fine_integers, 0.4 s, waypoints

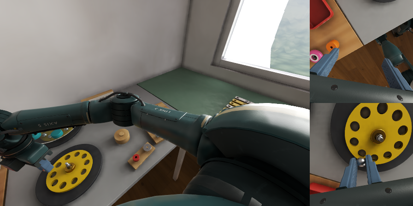R 474 110 75, 0 0 -100, -80 -59 0, 18. L 300 240 185, 0 0 -100, -69 -72 1, 88. Base. Head -41 38. Camera 95 -56 489, 60 -52 -61, -65 -76 0
47395,10991,7483,-28026,14140,-24,1836,29991,23993,18460,29110,-11680,-40,8840,0,0,0,-7095,6581

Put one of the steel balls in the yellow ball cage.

47532,11014,6349,-27991,14120,-17,1343,29989,23966,18466,29107,-11677,-40,8840,-15,7,0,-7095,6581
